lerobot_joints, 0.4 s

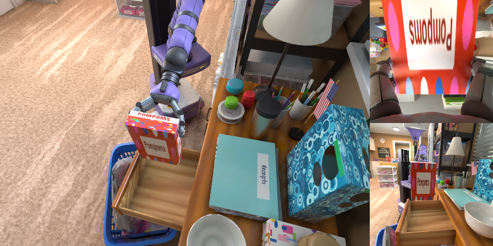R joints 1 31 -40 95 8 -10 -77, 663 -413 930, 67 -67 -31, 71 71 0, 126, tips 19 -79 142, 18 79 142, -18 80 140, -18 -79 141. Torso joints 283. Camera 1021 -515 1444, -51 29 -81, 50 86 -1
{"j1.pos": 0.6, "j2.pos": 31.2, "j3.pos": -40.4, "j4.pos": 95.2, "j5.pos": 8.0, "j6.pos": -10.1, "j7.pos": -76.7, "grip.pos": 100, "thumb_x.pos": 18.6, "thumb_y.pos": -78.9, "thumb_z.pos": 142.4, "index_x.pos": 18.4, "index_y.pos": 79.0, "index_z.pos": 142.3, "middle_x.pos": -18.4, "middle_y.pos": 80.3, "middle_z.pos": 140.1, "ring_x.pos": -18.4, "ring_y.pos": -79.4, "ring_z.pos": 141.0, "t1.pos": 283.1}

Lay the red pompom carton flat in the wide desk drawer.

{"j1.pos": 0.8, "j2.pos": 31.0, "j3.pos": -40.3, "j4.pos": 95.7, "j5.pos": 9.6, "j6.pos": -10.3, "j7.pos": -75.1, "grip.pos": 100, "thumb_x.pos": 17.7, "thumb_y.pos": -55.8, "thumb_z.pos": 149.4, "index_x.pos": 18.4, "index_y.pos": 42.0, "index_z.pos": 151.3, "middle_x.pos": -18.4, "middle_y.pos": 61.2, "middle_z.pos": 147.1, "ring_x.pos": -18.4, "ring_y.pos": -52.4, "ring_z.pos": 149.0, "t1.pos": 283.3}
